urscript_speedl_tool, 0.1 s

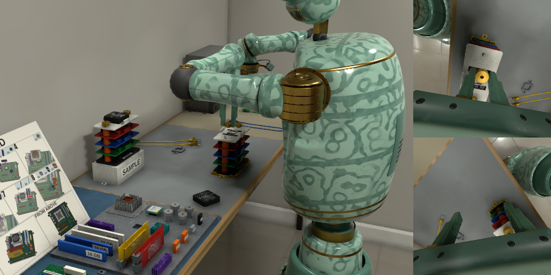R 150 523 1774, 0 100 -1, 63 -1 -77, 79. L 73 527 1594, -1 100 0, -92 -1 38, 24. Base. Camera 698, 0 34 94, 100 -1 0

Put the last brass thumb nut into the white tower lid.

speedl(in_tool([0.000, 0.000, 0.000, 0.00, 0.00, 0.00]), a=5) # right
rq_move(71) # right
speedl(in_tool([0.070, -0.004, 0.016, 0.00, 0.00, 0.00]), a=5) # left
rq_move(210) # left
set_base([0.000, 0.000, 0.00])
